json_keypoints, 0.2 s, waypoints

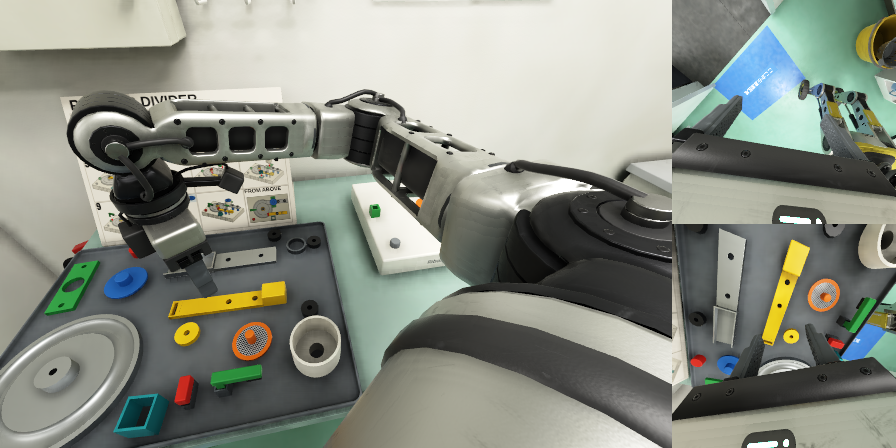R 405 -99 114, 0 -1 -100, -100 10 0, 58. L 215 440 198, 0 0 -100, 0 -100 0, 110. Base. Head -47 42. Camera 97 -61 423, 51 -55 -67, -73 -68 0
{"right": {"points": [405.2, -98.3, 234.3, 443.6, -102.8, 114.1, 365.7, -95.1, 114.4]}, "left": {"points": [215.2, 439.5, 317.5, 215.3, 374.9, 197.4, 215.3, 504.9, 197.7]}, "base": [0.0, 0.0, 0.000], "head": [-0.823, 0.732]}

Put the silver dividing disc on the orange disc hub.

{"right": {"points": [422.2, -47.3, 228.0, 461.2, -51.3, 108.1, 383.3, -43.8, 108.0]}, "left": {"points": [214.9, 439.7, 317.5, 215.0, 374.9, 197.4, 215.0, 504.9, 197.6]}}
